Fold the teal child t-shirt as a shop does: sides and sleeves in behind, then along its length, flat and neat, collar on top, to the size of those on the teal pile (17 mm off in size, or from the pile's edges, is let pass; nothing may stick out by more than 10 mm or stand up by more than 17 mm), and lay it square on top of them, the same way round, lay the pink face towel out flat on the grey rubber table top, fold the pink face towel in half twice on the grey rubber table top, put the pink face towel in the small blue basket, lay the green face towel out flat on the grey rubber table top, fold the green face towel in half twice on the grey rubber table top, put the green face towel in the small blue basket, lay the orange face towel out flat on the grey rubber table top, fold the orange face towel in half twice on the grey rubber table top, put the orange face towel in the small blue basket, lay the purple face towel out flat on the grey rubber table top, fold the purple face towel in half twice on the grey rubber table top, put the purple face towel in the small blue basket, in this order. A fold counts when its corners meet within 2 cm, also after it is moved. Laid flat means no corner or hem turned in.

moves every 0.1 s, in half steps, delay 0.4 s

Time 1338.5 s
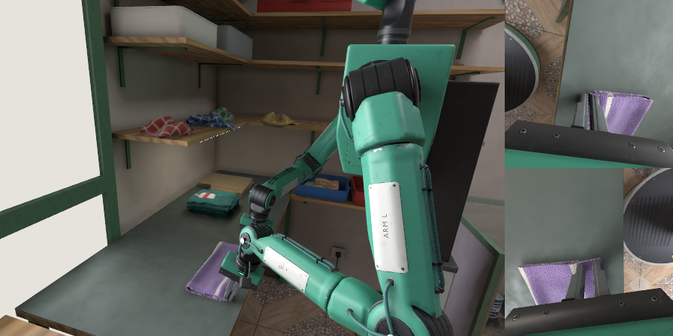C517 R511646476485599500596515477019e573581551 L494646417467594511409465521005e570589338

R501508502
R503506500
hold
hold
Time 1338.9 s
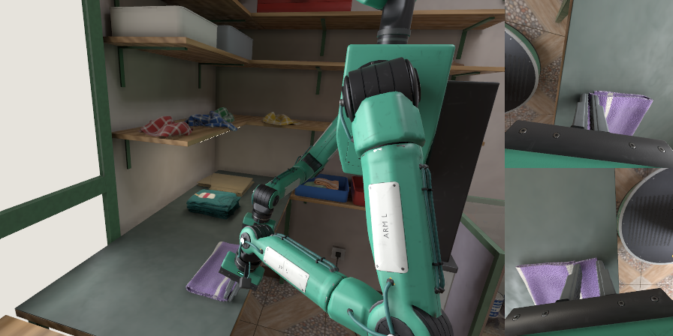C517 R513646476484599500596516476024e575582551 L494646417467594511409465521005e570589338

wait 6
R504502499500500497506
R506500498
R508504497500500497500
R509508498500500497500
hold
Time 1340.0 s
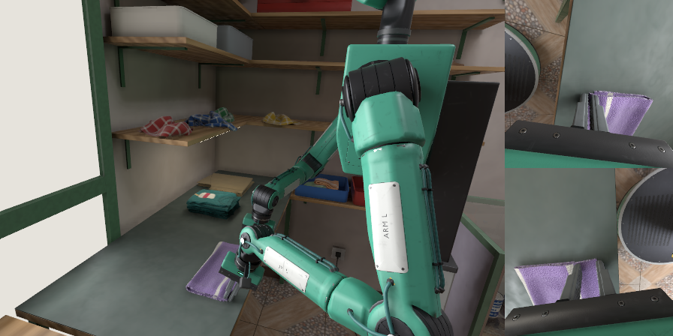C517 R513646476484599500596515476023e575582551 L494646417467594511409465521005e570589338

hold
hold
R503506500
hold
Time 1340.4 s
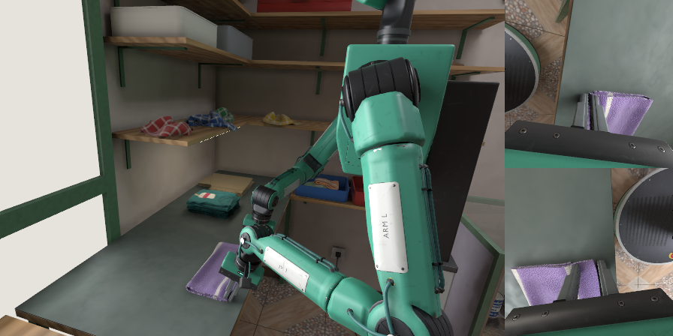C517 R514647475486599500596513476029e575582551 L494646417467594511409465521005e570589338

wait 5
R503506500500500500493
R498506501501500504500
R492504503502500509493
R490504503502500509500
R490504503503500510493
R488504504504500515500
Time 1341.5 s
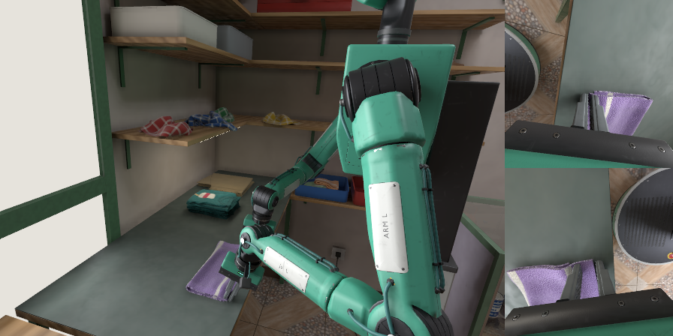C517 R514647475487599500596513476023e575582551 L494646417467594511409465521005e570589338

R491502502504500518496
R488502504503500520500
R491502502504500518497
R494502502
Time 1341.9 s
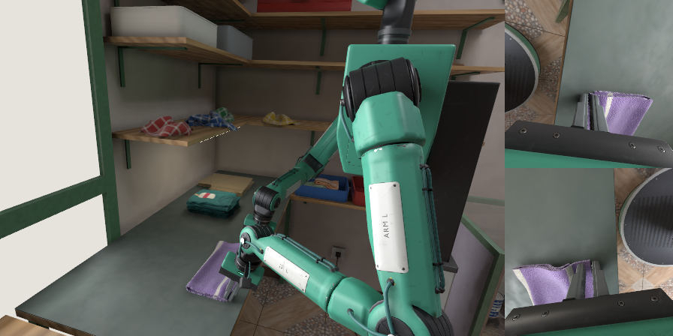C517 R513647475481598502595519477012e575582551 L494646417467594511409465521005e570589338

hold
R496504501
R496504501498500501497
R496504501498500501504
